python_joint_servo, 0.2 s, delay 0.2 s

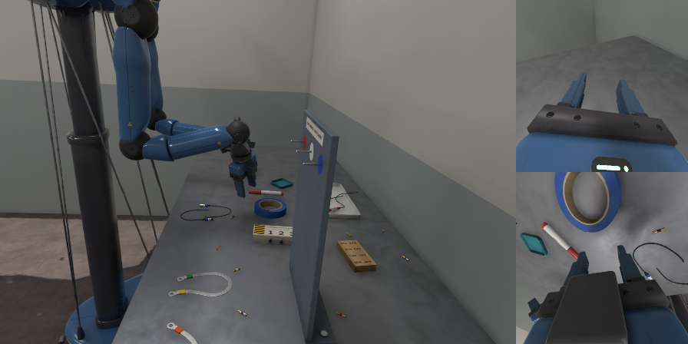R joints 14 -11 116 16 -96 39, 406 -232 74, 22 23 -95, -73 -61 -31, 56. L joints -34 -2 90 -73 -82 -102, 508 185 125, 63 72 -29, 70 -69 -18, 56. Torso joints 785. Base. Camera 135 -1260 520, 27 90 -34, 96 -27 5
right.servo_j([0.239, -0.185, 2.030, 0.281, -1.678, 0.687])
right.gripper.move(0.056)
left.servo_j([-0.587, -0.027, 1.575, -1.274, -1.435, -1.773])
left.gripper.move(0.056)
torso.move(0.785)
base.move(0.000, 0.000, 0.000)

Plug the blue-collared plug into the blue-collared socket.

right.servo_j([0.032, -0.379, 2.197, 0.070, -1.782, 0.348])
